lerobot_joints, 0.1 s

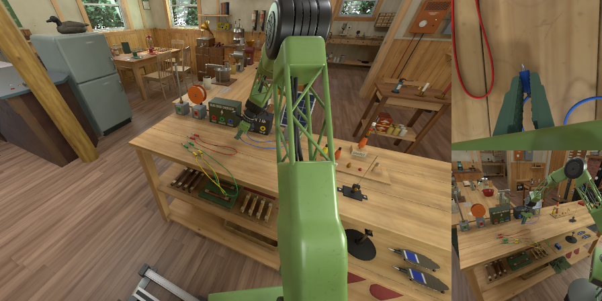R joints 3 38 102 36 39 -102, 879 39 912, 12 36 -93, 95 -33 0, 12. Torso joints 568. Base. Head -6 38. Camera 26 186 1502, 78 -8 -62, -10 -100 0
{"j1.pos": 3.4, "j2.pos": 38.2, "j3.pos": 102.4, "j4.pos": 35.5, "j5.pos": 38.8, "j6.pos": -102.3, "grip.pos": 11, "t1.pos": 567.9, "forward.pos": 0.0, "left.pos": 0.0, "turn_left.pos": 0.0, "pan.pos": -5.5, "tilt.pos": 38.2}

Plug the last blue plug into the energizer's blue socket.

{"j1.pos": 2.0, "j2.pos": 36.5, "j3.pos": 102.8, "j4.pos": 35.3, "j5.pos": 33.1, "j6.pos": -85.0, "grip.pos": 0, "t1.pos": 567.9, "forward.pos": 0.0, "left.pos": 0.0, "turn_left.pos": 0.0, "pan.pos": -5.6, "tilt.pos": 38.2}
